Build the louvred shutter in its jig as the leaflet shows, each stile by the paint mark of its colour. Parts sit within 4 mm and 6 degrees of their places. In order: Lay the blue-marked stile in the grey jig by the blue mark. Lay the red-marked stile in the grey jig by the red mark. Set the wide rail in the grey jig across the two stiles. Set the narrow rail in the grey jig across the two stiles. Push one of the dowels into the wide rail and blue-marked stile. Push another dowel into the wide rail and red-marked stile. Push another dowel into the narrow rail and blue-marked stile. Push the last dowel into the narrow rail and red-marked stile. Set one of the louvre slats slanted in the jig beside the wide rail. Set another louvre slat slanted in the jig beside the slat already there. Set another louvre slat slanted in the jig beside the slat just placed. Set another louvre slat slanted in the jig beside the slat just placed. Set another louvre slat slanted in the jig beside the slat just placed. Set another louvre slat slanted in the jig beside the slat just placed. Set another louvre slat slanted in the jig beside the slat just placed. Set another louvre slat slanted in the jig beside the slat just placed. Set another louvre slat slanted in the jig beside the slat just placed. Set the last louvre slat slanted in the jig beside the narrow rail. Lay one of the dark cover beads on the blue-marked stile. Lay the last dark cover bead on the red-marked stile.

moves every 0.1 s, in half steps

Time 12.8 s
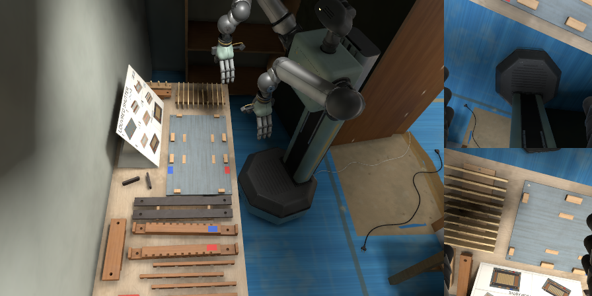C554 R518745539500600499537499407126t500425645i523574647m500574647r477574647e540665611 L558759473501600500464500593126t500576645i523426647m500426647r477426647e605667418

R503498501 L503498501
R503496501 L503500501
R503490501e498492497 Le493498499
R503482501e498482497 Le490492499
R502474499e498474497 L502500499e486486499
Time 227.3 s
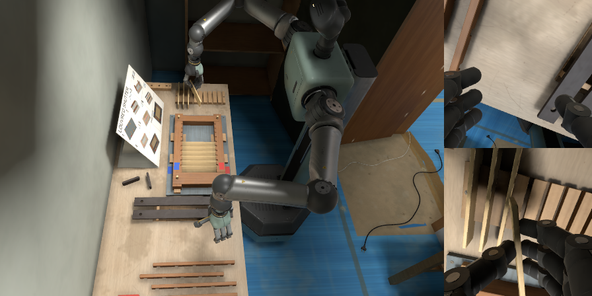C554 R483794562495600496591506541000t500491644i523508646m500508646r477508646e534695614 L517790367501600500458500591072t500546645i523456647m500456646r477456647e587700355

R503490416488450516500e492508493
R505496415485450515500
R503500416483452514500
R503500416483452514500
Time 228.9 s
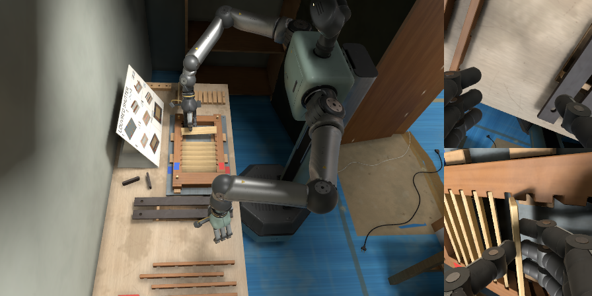C554 R484803498509583446495555583000t500491644i523508646m500508646r477508646e520709592 L517790366501600501458500591072t500546645i523456647m500456646r477456647e587699355

hold
Rt500526485m500485493
hold
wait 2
R502496503
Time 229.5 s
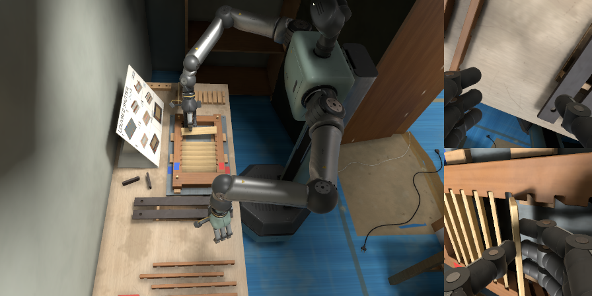C554 R484803498509583446495555583000t500491644i523508646m500508646r477508646e520709592 L517790366501600501458500591072t500546645i523456647m500456646r477456647e587699355

hold
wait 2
R503500501
R503504496497498502500
R502506495
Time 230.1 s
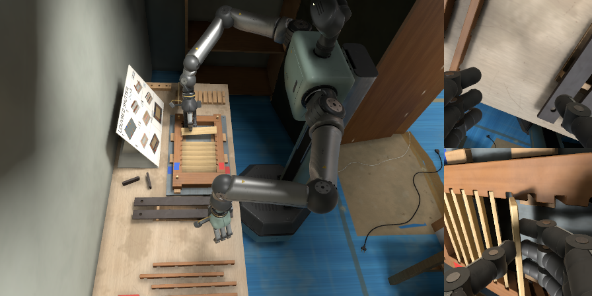C554 R484804497509583445494556583000t500491644i523508646m500508646r477508646e520710592 L517790366501600501458500591072t500546645i523456647m500456646r477456647e587699355

R503506496
R503504496
R501504497
R498504497
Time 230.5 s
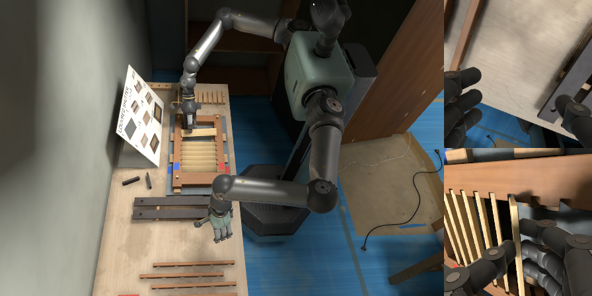C554 R483805496509583445494556583000t500491644i523508646m500508646r477508646e520711591 L517790366501600501458500591072t500546645i523456647m500456646r477456647e587699355

R499504498
R501504497
R503504498498502501500
R503504498499502503500
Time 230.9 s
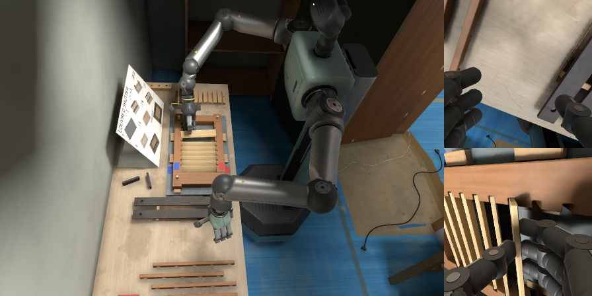C554 R483806495508583444494556582000t500491644i523508646m500508646r477508646e520712590 L517790366501600501458500591072t500546645i523456647m500456646r477456647e587699355

R504504495499502503500
R504506495500502504500
R504506495500504504500
R505506497
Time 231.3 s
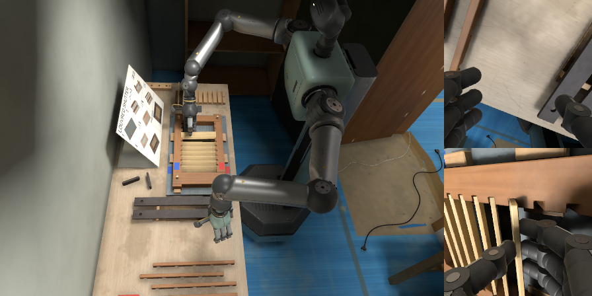C554 R483808494505583444494556583000t500491644i523508646m500508646r477508646e520713590 L517790366501600501458500591072t500546645i523456647m500456646r477456647e587699355

R505506497499502503500
R504506495
R503508494
R503508494
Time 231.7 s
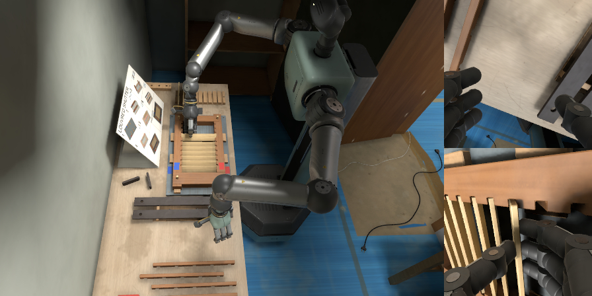C554 R484809493504583444494556583000t500491644i523508646m500508646r477508646e520714589 L517790367501600501458500591072t500546645i523456647m500456646r477456647e587699355

R502506495
R502506495
R502508495
R502508495
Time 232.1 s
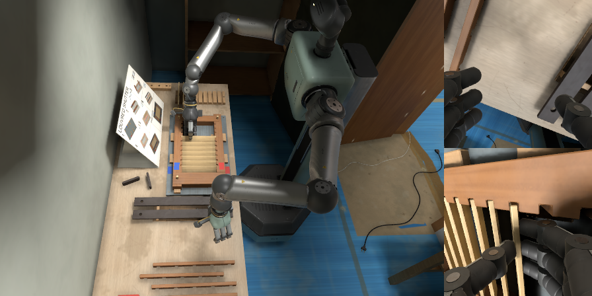C554 R484811491504583444494556583000t500491644i523508646m500508646r477508646e519716588 L517790366501600501458500591072t500546645i523456647m500456646r477456647e587699355

R503508496
R503506496
hold
R503500501
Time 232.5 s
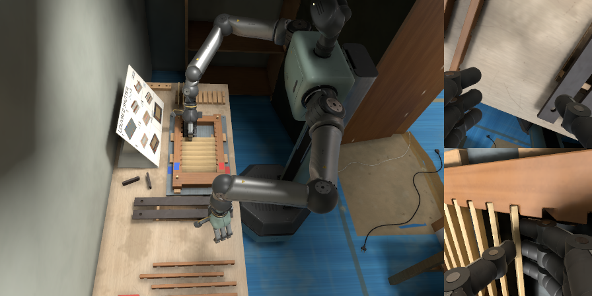C554 R484813490504583444494556582000t500491644i523508646m500508646r477508646e519717587 L517790367500600501458500591072t500546645i523456647m500456646r477456647e587699355

hold
hold
Rt500513493i500492497m500492496r500492497
Rt500499500i500499500m500499500r500499500
Ri500501500m500501500r500501500
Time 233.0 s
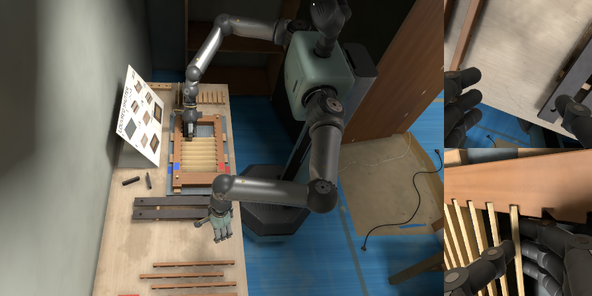C554 R484813490503583444494556582002t500489644i523509646m500509646r477509646e519717587 L517790367501600501458500591072t500546645i523456647m500456646r477456647e587699355

hold
Rt500500499i500501500m500501500r500501500
Ri500501500m500501500r500501500
Rt500497500i500504500m500504500r500504500
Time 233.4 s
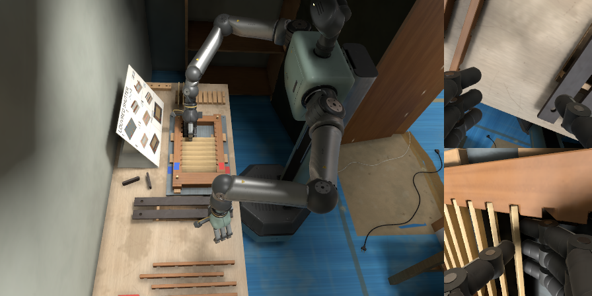C554 R484813490504583444494556583005t500488644i523510647m500511646r477511647e519717586 L517790366501600501458500591072t500546645i523456647m500456646r477456647e587699355

Rt500497500
Rt500497500m500502500
Rt500499500i500501500r500501500
Rt500499500m500501500
Ri500501500
R502492508t500499501r500501500
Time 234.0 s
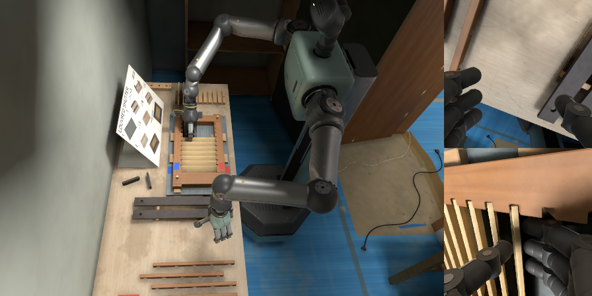C554 R484813490504583444494556583011t500485644i523514646m500514646r477514646e519717586 L517790366501600501458500591072t500546645i523456647m500456646r477456647e587699355

R502482515
R502470529501504502500
R504458544503510501500t500499500
R508452560509520500500
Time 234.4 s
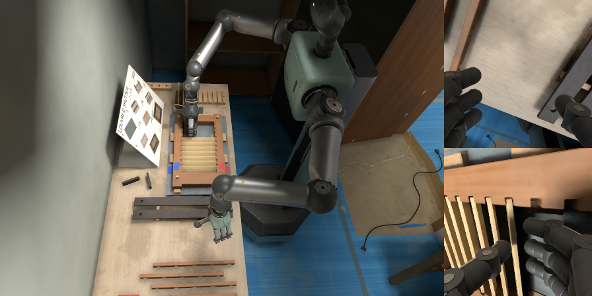C554 R484807495501583445497555583012t500484645i523514647m500514646r477514646e521713593 L517790366501600501458500591072t500546645i523456647m500456646r477456647e587699355

R514454575515532498500
R516462583517542497500
R517472589519548497500e527466549
R517480596521552493500e525470541
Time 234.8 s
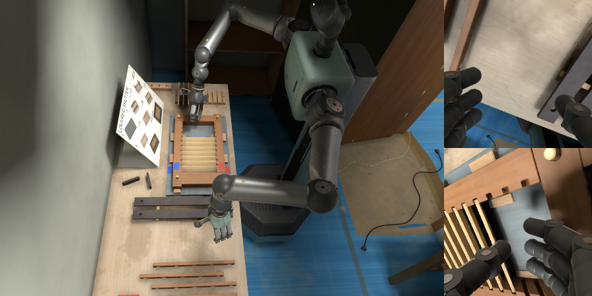C554 R487799513488589457523545586013t500484645i523515647m500514646r477515646e527706605 L517790367501600501458500591072t500546645i523456647m500456646r477456647e587699355

R510486597522552490500e521478534
R505492596521550488500e517482523 Le496498500
R500494598521552488500e513484516
R494496600518552488500e511488512
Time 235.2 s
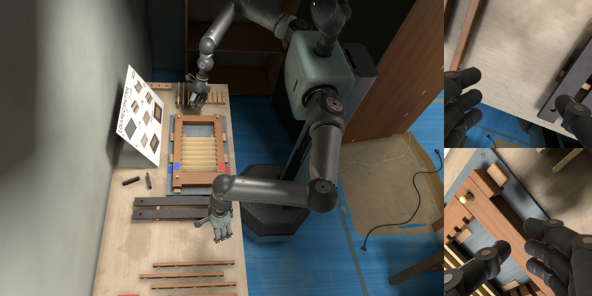C554 R488797534483596477558529576013t500484645i523515647m500514646r477515647e532701612 L517790367501600501458500591072t500546645i523456647m500456646r477456647e587699355

R491500599516552484500e508488510
R487502596515552482500 Le495496503
R483506597514552481500e498496497
R477510595512552480500e494496494
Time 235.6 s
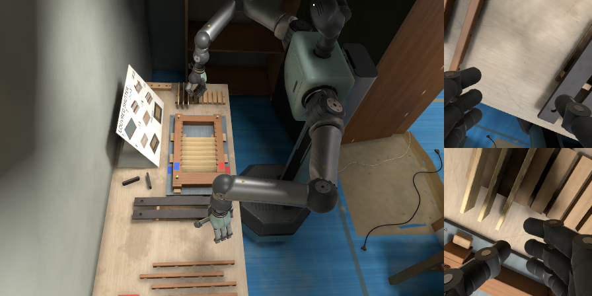C554 R485799555490599493586512549013t500484645i523515647m500514646r477515647e534700614 L517790367501600500457500591072t500546645i523456647m500456646r477456647e587700355

R469510593509552479500 Le496498500
R473524588509550479500
R475530574506544483500
R478530556504534486500
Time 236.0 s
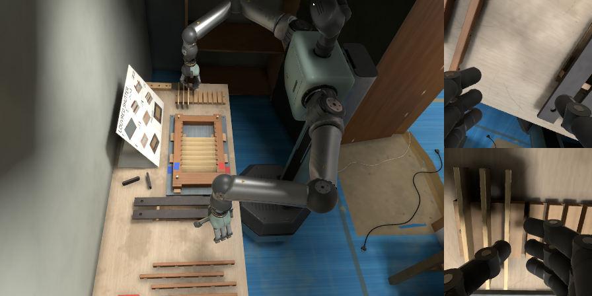C554 R478803574504600500599496515013t500484645i523515647m500514646r477515647e532702612 L517790367501600501458500591072t500546645i523456647m500456646r477456647e587699355

R488530536501522490500
R495522519502512495500
hold
hold
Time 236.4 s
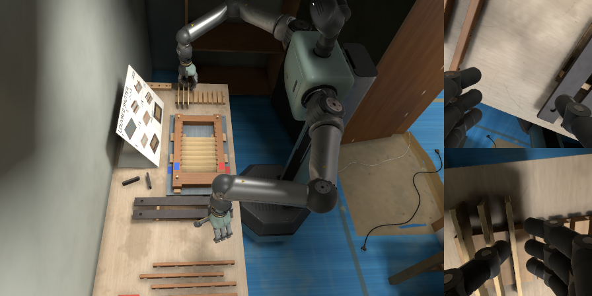C554 R476808579509600500599491504013t500484645i523515647m500514646r477515647e530705609 L517790367501600501458500591072t500546645i523456647m500456646r477456647e587699355

hold
hold
R500508500500498500500
R500516500
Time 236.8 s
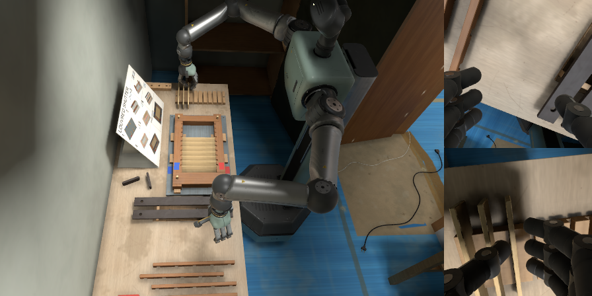C554 R476808579509600500599491505013t500484645i523515647m500514646r477515647e529705608 L517790367500600501458500591072t500546645i523456647m500456646r477456647e587699355

R500520500500498500500
R497520499499496503500t500501500i500498500m500499500r500498500
R500518500t500505500i500495500m500495500r500495500
R501510502500500500500
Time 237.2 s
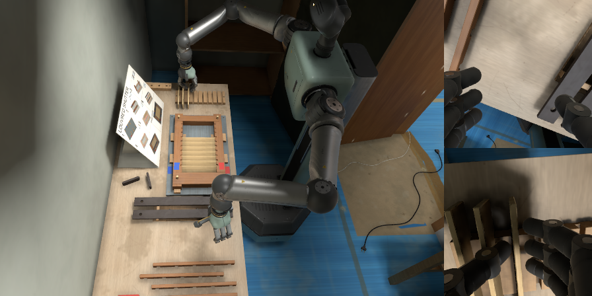C554 R476813578509600500599491507011t500485645i523513647m500513646r477513647e529707607 L517790367501600501458500591072t500546645i523456647m500456646r477456647e587699355

R500504500i500495500m500495500r500495500
R500500500t500505500i500495500m500495500r500495500
Rt500499500i500495500m500495500r500495500
Rt500501500i500499500m500499500r500499500
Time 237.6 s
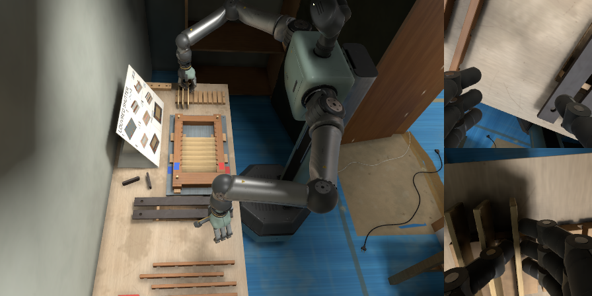C554 R475813578509600500599491506003t500488645i523509647m500509647r477509647e528708607 L517790367501600501458500591072t500546645i523456647m500456646r477456647e587699355

Rt500511494i500495497m500495497r500495497
Rt500522488i500490495m500491495r500491495
Rt500529483i500486493m500486493r500486493
Rt500527484
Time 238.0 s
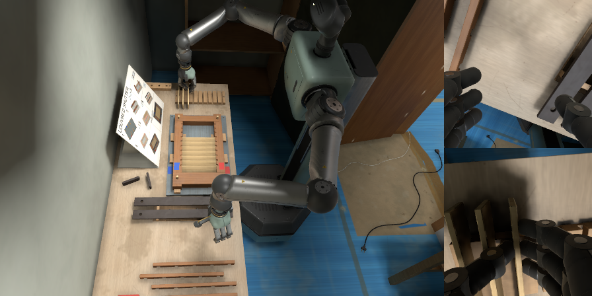C554 R475814578509600500599491506000t500490644i523508646m500508646r477508646e528708607 L517790367501600501458500591072t500546645i523456647m500456646r477456647e587699355

hold
Rt500525485r500486493
R503494501i500486493
R503482501
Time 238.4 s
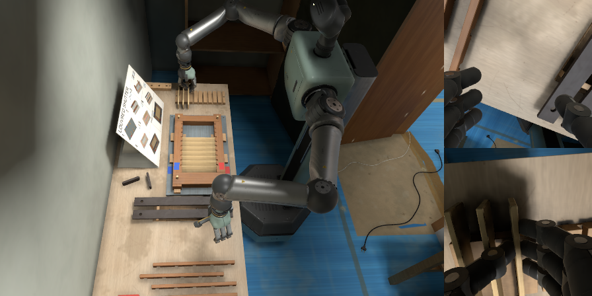C554 R475813578509600500599491506000t500490644i523508646m500508646r477508646e528708607 L517790367501600501458500591072t500546645i523456647m500456646r477456647e587699355

R503466501
R502450499498498501500
R504440491499490503500
R505438476498482508500e509458511
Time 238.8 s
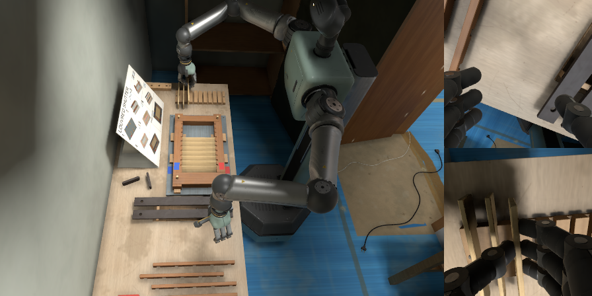C554 R476804577508600500599492509000t500490644i523508646m500508646r477508646e530703609 L517790367501600501458500591072t500546645i523456647m500456646r477456647e587699355

R507446459495472512500e509458509
R510460444494462515500e507468505
R512472431494454517500e506486506
R511480425492452518500e502494503
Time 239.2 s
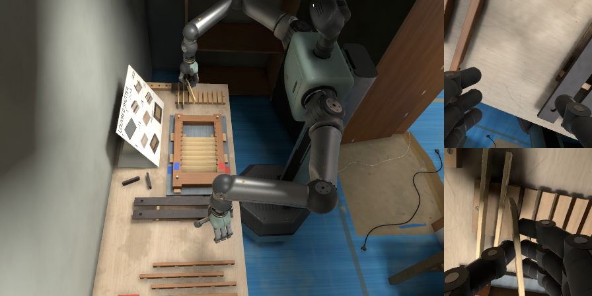C554 R477794565497600497593504536000t500490644i523508646m500508646r477508646e532696612 L517790367500600501458500591072t500546645i523456647m500456646r477456647e587700355

R510490423489452517500e501498502
R510494423486452517500e501504502
R512496422484452516500e500508500
R512496422483450514500e498504497
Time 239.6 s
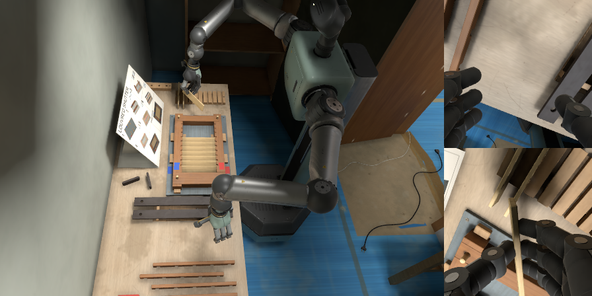C554 R479793548487598485573520565000t500490644i523508646m500508646r477508646e533696612 L517790367501600501458500591072t500546645i523456647m500456646r477456647e587699355

R512502422482450512500 Le497502499
R510502423481452511500
R507504423480452509500
R508510424479450507500
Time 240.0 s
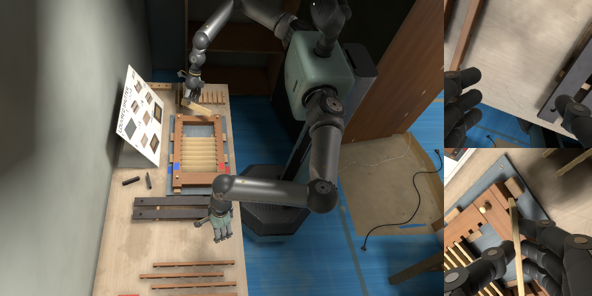C554 R481794531488594468543534584000t500490644i523508646m500508646r477508646e531698610 L517790367500600501458500591072t500546645i523456647m500456646r477456647e587700355

R507512425478450505500
R509518426479452503500
R509522429480454502500
R505526440482460501500
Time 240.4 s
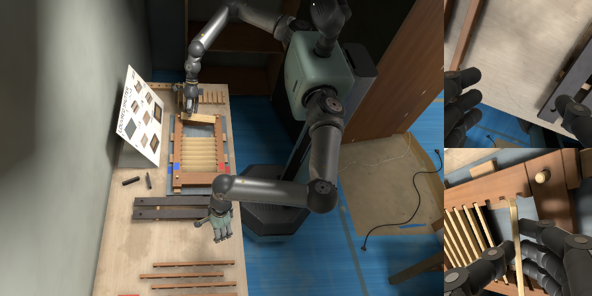C554 R482797514500588452510548587000t500490644i523508646m500508646r477508646e526703603 L517790367501600501458500591072t500546645i523456647m500456646r477456647e587700355

R505530451485468502500
R504528466489480501500
R504518479496490500500
R503506494497496499500
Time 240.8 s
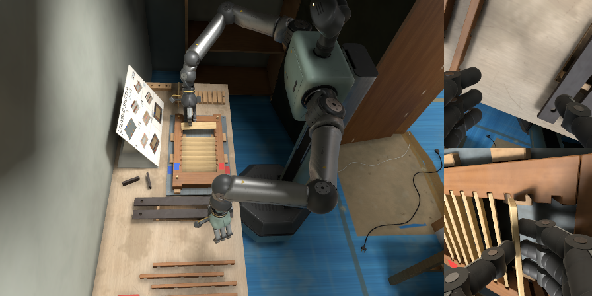C554 R483803505509584446495554584000t500490644i523508646m500508646r477508646e522708596 L517790366501600501458500591072t500546645i523456647m500456646r477456647e587700355

hold
R502498503
hold
R503500501
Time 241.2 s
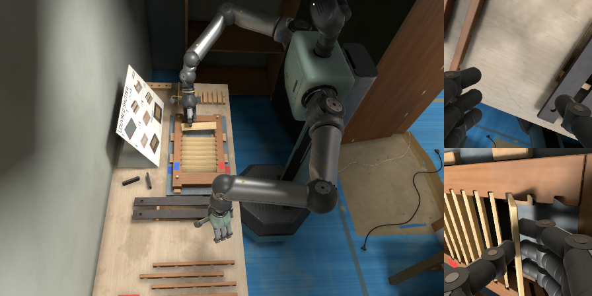C554 R483803505509583445495555583000t500490644i523508646m500508646r477508646e522708596 L517790367500600501458500591072t500546645i523456647m500456646r477456647e587700355

R502502499499500503500
R503504496497500504500
R503506496
R503506496
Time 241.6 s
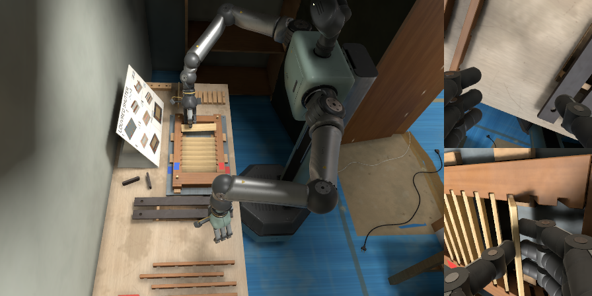C554 R483804504508583445494556583000t500490644i523508646m500508646r477508646e522709596 L517790367501600501458500591072t500546645i523456647m500456646r477456647e587700355

R500506496
R498504497
R499502498
R501502497
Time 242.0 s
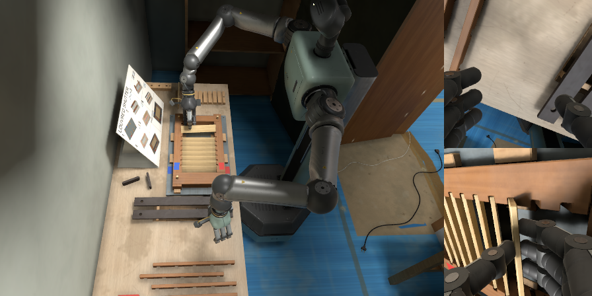C554 R482806503508583445494556583000t500490644i523508646m500508646r477508646e521710595 L517790366501600501458500591072t500546645i523456647m500456646r477456647e587700355

R501504497
R503504496499502503500
R505504497t500524486m500485493
R505506497499502503500
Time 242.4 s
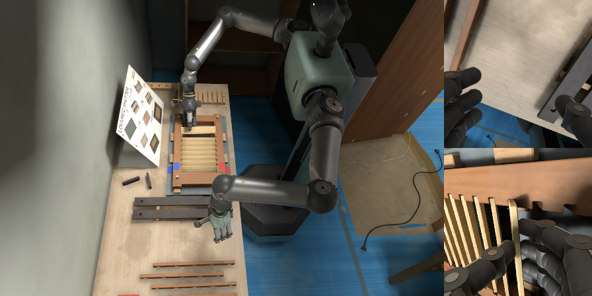C554 R483807502506583444494556583000t500490644i523508646m500508646r477508646e521711594 L517790367501600501458500591072t500546645i523456647m500456646r477456647e587700355

R504506495500502504500
R506506494500504504500
R506506494
R504506495499502503500
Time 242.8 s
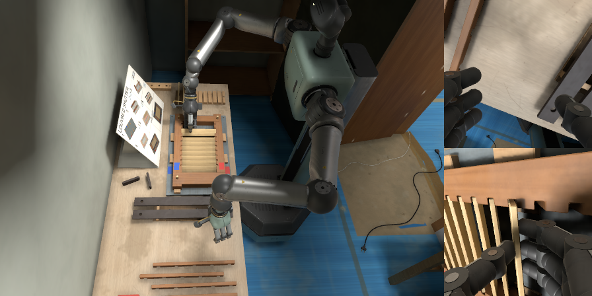C554 R483809500503583444495556583000t500490644i523508646m500508646r477508646e522712595 L517790367501600501458500591072t500546645i523456647m500456646r477456647e587700355

R503506496
R503508496
R502508495
R502506495
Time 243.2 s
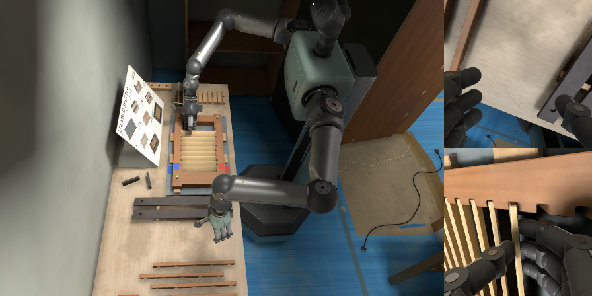C554 R483811499502583444494556583000t500490644i523508646m500508646r477508646e521713593 L517790367501600501458500591072t500546645i523456647m500456646r477456647e587700355

R502506495
R503506494
R503508494
R503506496
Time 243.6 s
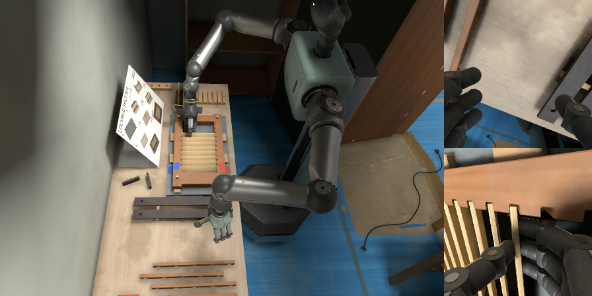C554 R483812497502583444495556583000t500490644i523508646m500508646r477508646e521715592 L517790367501600501458500591072t500546645i523456647m500456646r477456647e587700355

R502502499
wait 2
Rt500519490i500489495m500489495r500489495
Rt500507497i500496498m500496498r500496498
Rt500499500i500501500m500501500r500501500
hold
Rt500499500i500501500m500501500r500501500
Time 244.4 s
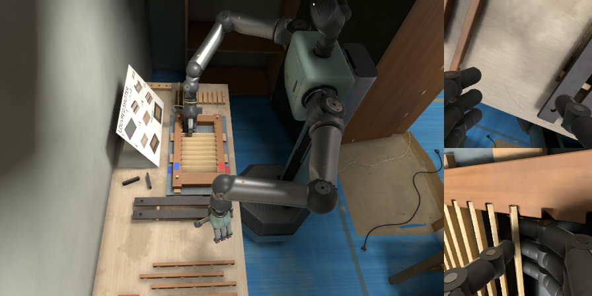C554 R483813497502583444494556583003t500488644i523509647m500509646r477509646e521715592 L517790367501600501458500591072t500546645i523456647m500456646r477456647e587700355

hold
Rt500497500i500503500m500503500r500503500
hold
Rt500497500
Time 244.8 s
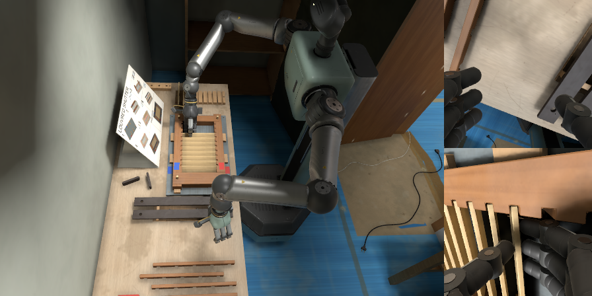C554 R483813497502583444494556583007t500486644i523511646m500511646r477511646e521715591 L517790366501600501458500591072t500546645i523456647m500456646r477456647e587700355

Ri500502500m500503500r500502500
Ri500502500r500502500
hold
R502498503
R501488511i500501500
R500476521
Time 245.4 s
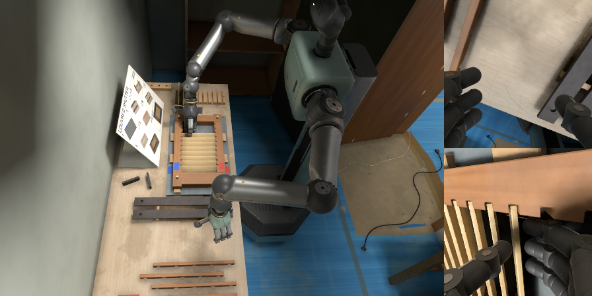C554 R483812498502583444495556583012t500485644i523514647m500514646r477514646e521714592 L517790366501600501458500591072t500546645i523456647m500456646r477456647e587700355

R500464532502506499500
R499456544506514499500
R497452557511526499500
R493456566515538498500
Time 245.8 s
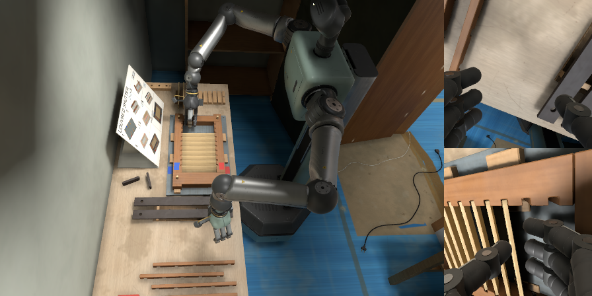C554 R482803506497585448504552585012t500485644i523514647m500514646r477514646e524709600 L517790367501600501458500591072t500546645i523456647m500456646r477456647e587700355

R490466569519546497500
R490476572522550495500
R488484573521550493500e505474509 Le495500503
R486488574520552491500
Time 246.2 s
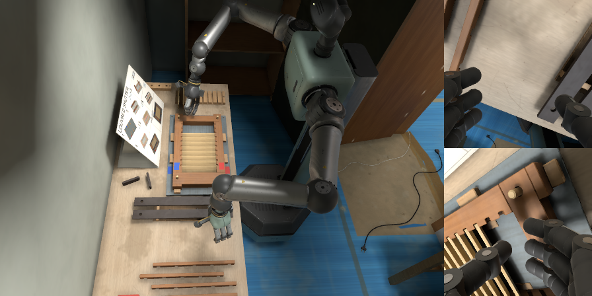C554 R480798522484592464537539584012t500485644i523514647m500514646r477514646e528703606 L517790367501600501458500591072t500546645i523456647m500456646r477456647e587700355

R487492576521552488500
R487494576520552487500
R486498578517552486500t500499501
R486502578516552484500
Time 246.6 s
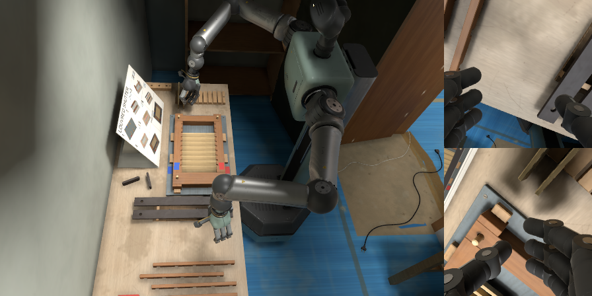C554 R476797539484597484571523567012t500485644i523514647m500514646r477514646e528700607 L517790366501600501458500591072t500546645i523456647m500456646r477456647e587700355

R485504577513552482500
R485506577512552480500
R487512576512552480500
R486518574509552479500e485508476
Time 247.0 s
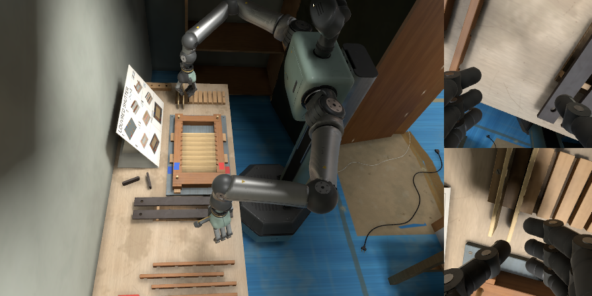C554 R473799555495600497593506536013t500484645i523514647m500514646r477514646e527700604 L517790367501600501458500591072t500546645i523456647m500456646r477456647e587700355

R488526564505546481500e484510475
R489532554505538484500e481522474
R494532538503528489500e486526478
R497526520502516495500
